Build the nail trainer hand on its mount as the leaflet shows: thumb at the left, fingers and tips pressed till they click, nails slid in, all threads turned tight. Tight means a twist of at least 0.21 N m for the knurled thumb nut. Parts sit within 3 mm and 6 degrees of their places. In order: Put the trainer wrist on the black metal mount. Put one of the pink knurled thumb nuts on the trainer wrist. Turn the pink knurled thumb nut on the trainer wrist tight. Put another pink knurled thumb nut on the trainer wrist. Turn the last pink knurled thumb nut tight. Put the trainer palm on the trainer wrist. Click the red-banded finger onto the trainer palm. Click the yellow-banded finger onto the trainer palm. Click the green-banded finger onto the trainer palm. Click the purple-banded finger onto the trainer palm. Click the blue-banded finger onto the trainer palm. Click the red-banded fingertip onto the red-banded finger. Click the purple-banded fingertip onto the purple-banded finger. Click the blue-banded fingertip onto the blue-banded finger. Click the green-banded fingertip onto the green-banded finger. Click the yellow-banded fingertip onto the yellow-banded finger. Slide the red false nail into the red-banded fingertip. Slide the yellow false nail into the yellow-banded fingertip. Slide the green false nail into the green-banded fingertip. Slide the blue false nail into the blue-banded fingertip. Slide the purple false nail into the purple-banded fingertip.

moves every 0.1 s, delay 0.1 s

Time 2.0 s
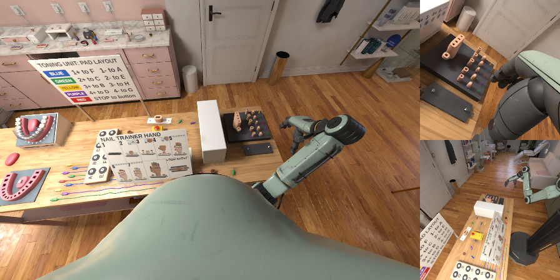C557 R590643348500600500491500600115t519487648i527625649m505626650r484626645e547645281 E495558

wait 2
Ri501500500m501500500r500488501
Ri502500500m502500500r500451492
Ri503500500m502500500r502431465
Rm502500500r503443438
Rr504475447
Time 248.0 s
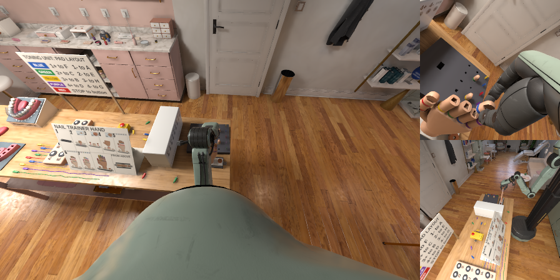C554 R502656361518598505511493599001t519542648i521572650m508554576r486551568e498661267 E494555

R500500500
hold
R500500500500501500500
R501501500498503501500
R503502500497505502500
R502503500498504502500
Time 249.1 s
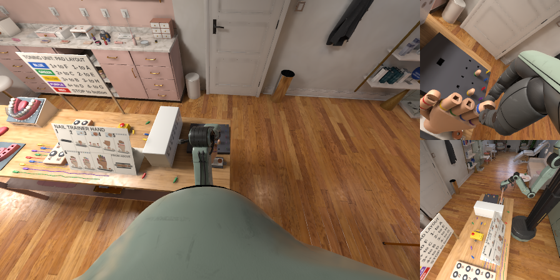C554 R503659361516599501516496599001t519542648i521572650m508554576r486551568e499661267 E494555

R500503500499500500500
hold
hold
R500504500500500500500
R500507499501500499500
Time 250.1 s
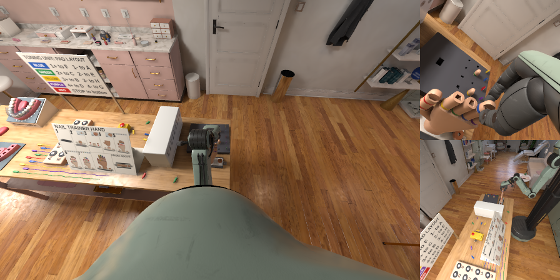C554 R503661361516599503518494598001t519542648i521572650m508554576r486551568e499662265 E494555

R500511499499501500500
hold
Rt505533486
R500507500
R500503500498498500500
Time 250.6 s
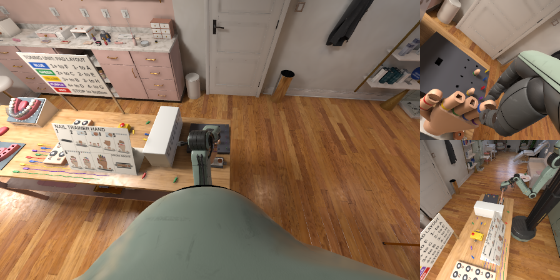C554 R503661361516599504519493598001t518543648i521572650m508554576r486551568e499662264 E494555

R500500501498498500500
R501498501497499501500
hold
R500499500
hold
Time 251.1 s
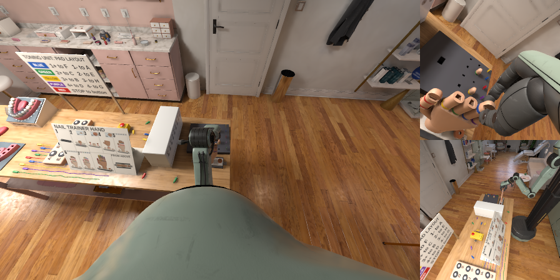C554 R503661361515599501517497598001t519542648i521572650m508554576r486552568e499661266 E494555

hold
R500500500
R500501500t504526490i505474489
Rt501509497i501491497
Rt500499500i499500500
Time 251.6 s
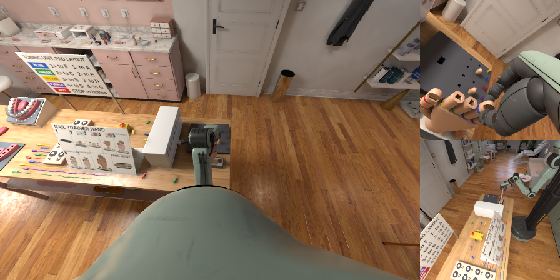C554 R503661361516599501517497598002t519542648i524572650m508554576r486552568e499661266 E494555

Ri499500500
Rt500499500i499500500
Ri499500500
Rt501498500i499502499
Rt501492500i499507499m500500502r500499503
Rt501490500i499509499m500500505r500497507
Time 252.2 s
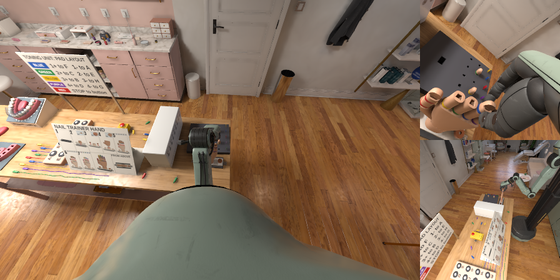C554 R503661361515599501517497599007t518538648i521575650m508554576r486551568e499661266 E494555

Rt501494500i499506500m500499505r500497508
R500498500i500501500m500499508r500499507
R500487500m499500505r500500505
R501476501500499500500t500501500i500501500m499500507
R503475506500496499500t500505500i500497500m500500503r500500501
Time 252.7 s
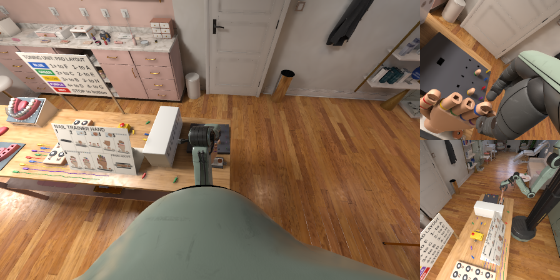C554 R503657361515599501517497599017t519531648i520582650m508553585r486549578e498661268 E494555

R507482511500492499500t500499500i500501500m500500503r500500501
R510491517500488499500t500504499i500495499m500501500r500500499
R511500521500485498500t500497500i500500501m500500501r500500501
R510506523501483498500i500500501m500500501
R509510523501482498500t500497501
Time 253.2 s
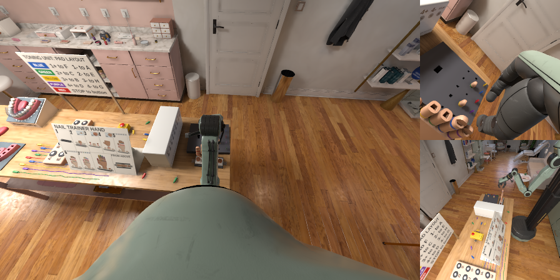C554 R507651369518598504496496600015t520533648i520581650m508552589r486548579e501658278 E494555

R508513523501482498500
R507514523502482498500
R507514522502481498500
R506515522502481499500
R506516522502482499500
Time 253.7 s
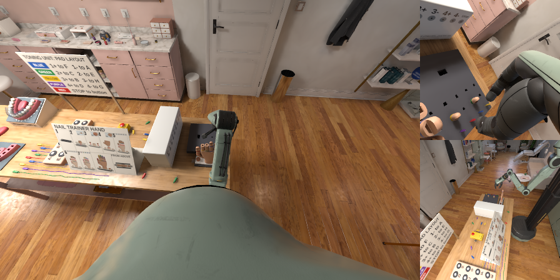C554 R511658383519597512461496592017t519531649i520582650m508552589r486549580e506657283 E494555

R506517521503482499500
R505517521503482499500
R504517521502482499500
R505517521502482499500
R505517521503482499500
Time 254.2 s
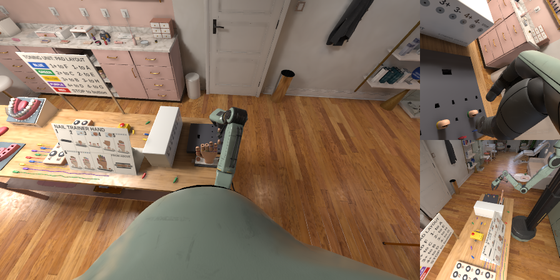C554 R514667395515596522431494573017t519531649i520582650m508552589r486549580e511653289 E494555

R505518521503482499500
R504518521502482499500
R504519520502482499500
R504519519502482500500
R504519518502482500500
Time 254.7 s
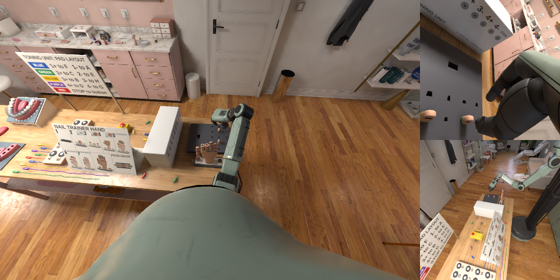C554 R516678407508595529410494544017t519531649i520582650m508552589r486549580e516647300 E494555

R503518517503483500500
R503518516502484500500
R503518514502485500500
R502521511502488500500
R502525507501492500500
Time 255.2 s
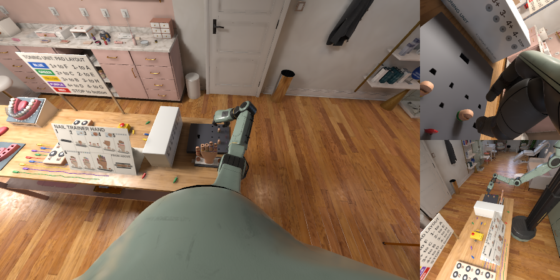C554 R517688416497594534401492514017t519531649i520582650m508552589r486549580e523634314 E494555

R502527504501494500500
R501528502
R500525500
R499514499
hold
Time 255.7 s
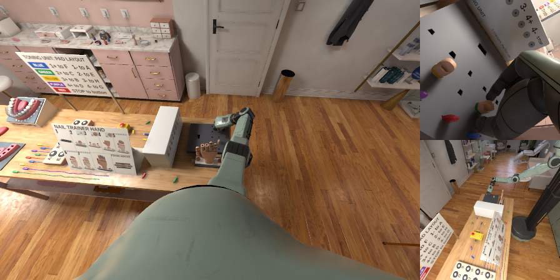C554 R518703418494594534401492507017t519531649i520582650m508552589r486549580e526624323 E494555

hold
hold
R500499500500500499500
Rt500502500i500497500
Rt500506500i500493500
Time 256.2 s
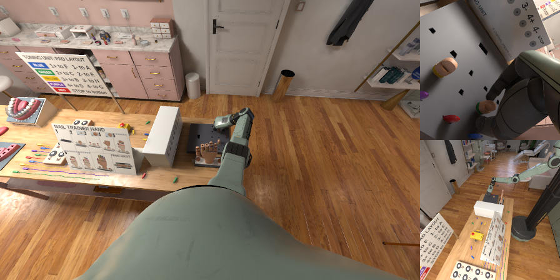C554 R517702418495594534401493507017t519531649i520582650m508552589r486549580e525625323 E494555

hold
Rt500505500i501493500
Rt500504500i501493500
Rt500504500i500498500
Rt500500499i500497499
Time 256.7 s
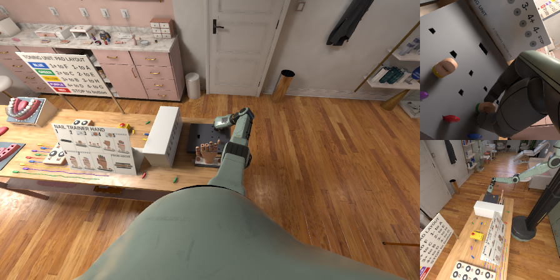C554 R517702418495594535400493507006t520538649i521573651m508552589r486549580e525625322 E494555

Rt501512496i503484495m500500498r500500498
Rt502525491i505472489m500499496r500500496
Rt504534486i507465483
R501497500m500500496r500500496
R501486499500501500500m500500496r500500497
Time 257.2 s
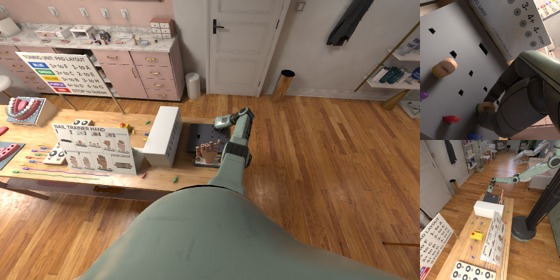C554 R517702418495594534401493507002t520540648i521571650m508552586r486549576e525625322 E494555

R500476498500502500500m500500496r500500497
R498476495500505500500m500500496r500501497
R496479493500509500500
R495482491500510500500m500500496r500501497
R494482490500512500500
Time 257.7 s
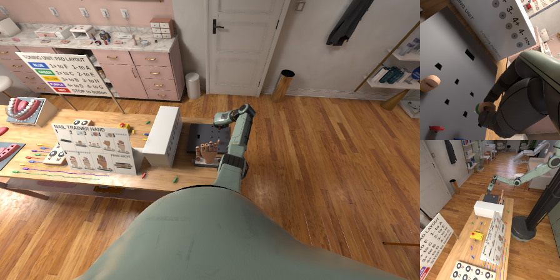C554 R517691415499594535402493517002t519540648i521571650m508552580r486550571e522634315 E494555

R493482488499513500500m500501497r500501497
R492482486499515500500
R490481484500516501500
R488480481501517501500
R488480481500518500500
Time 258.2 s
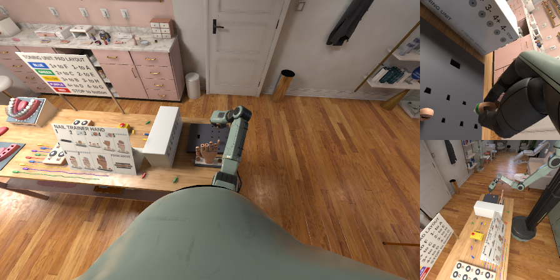C554 R513680408509594534410493543003t519540648i521571650m508553576r486551568e516646301 E494555

R487480481500518500500
R487480481500518500500
R487481480500518500500
R488481479500518500500m500501499r500501499
R488481479500518500500
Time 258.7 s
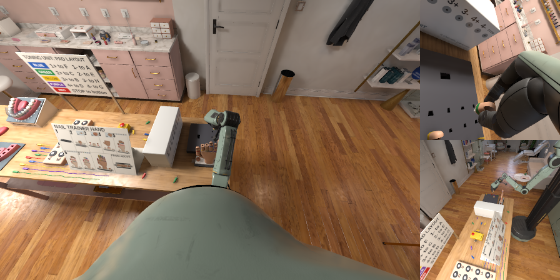C554 R507669396520594529431492572003t519540648i521571650m508553576r486551568e508655287 E494555

R487481479500518500500
R487482479499518500500
R488482479499518500500
R488482478499518499500
R489483477499518499500
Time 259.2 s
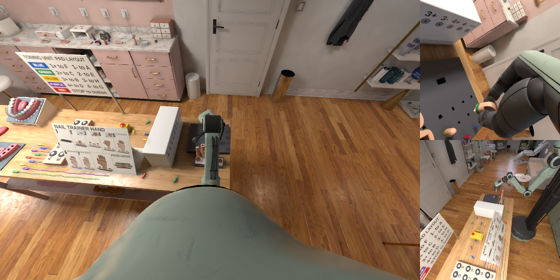C554 R501659384528594521460492591003t519540648i521571650m508554576r486552567e501658279 E494555

R490484476499518500500
R491485476499518500500
R492486475499518499500
R494488474499517499500
R496494475499515500500
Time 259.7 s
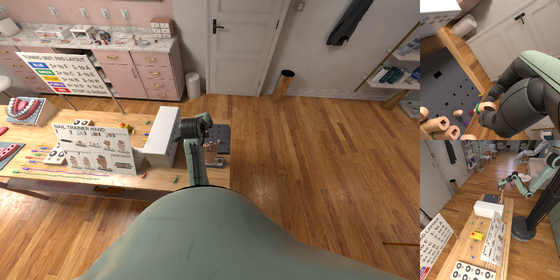C554 R496650370533594510493491599003t519540648i521571650m508554576r486552567e495659276 E494555

R499502479499511500500
R501510485499506499500
R501518493499503499500
R500518498t506532487
R500510500
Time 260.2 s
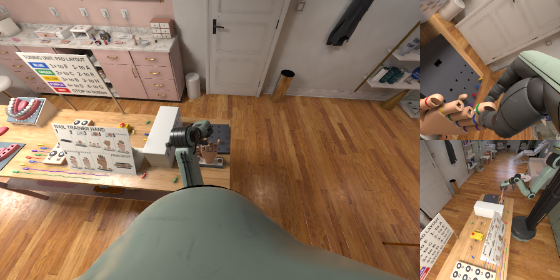C554 R496654361535594505508492599003t519540648i521571650m508554576r486552567e494661269 E494555

hold
hold
hold
R502500502496503502500
R503501504493506504500
R501503504495504503500
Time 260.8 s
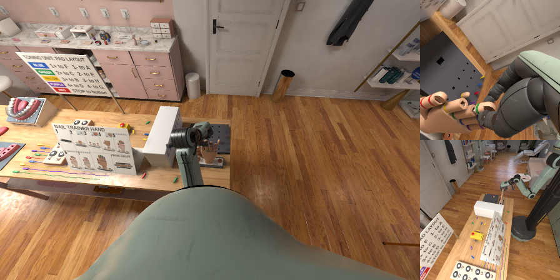C554 R496655362534594502510494599003t520540648i521571650m508554576r486552567e494661269 E494555

R500504502
R500505499
R500504498
R500503500
R500503501
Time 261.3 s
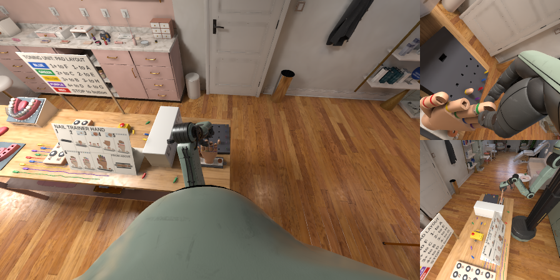C554 R497657362531595497514499599003t520540648i521571650m508554576r486552567e494660272 E494555

hold
hold
R500504499500500499500
R500507499501500499500
R500508500501501499500
